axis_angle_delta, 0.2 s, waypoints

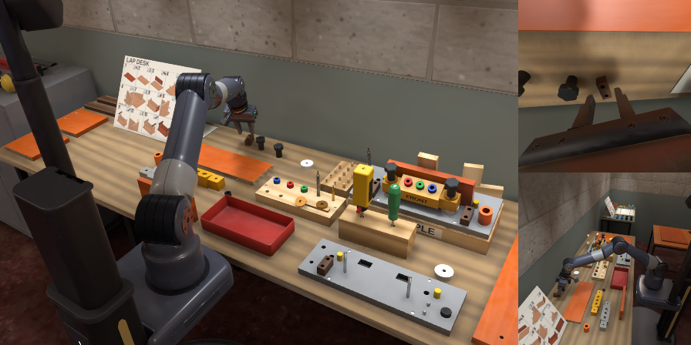R 715 270 61, 32 10 -94, -31 95 0, 38. Base. Camera -488 -740 899, 65 53 -55, 58 -81 -9

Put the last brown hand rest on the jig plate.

position: 0.1 0.0 -0.2; rotation: 0.53 -0.80 0.29 0.2
base: 0.0 0.0 0.0
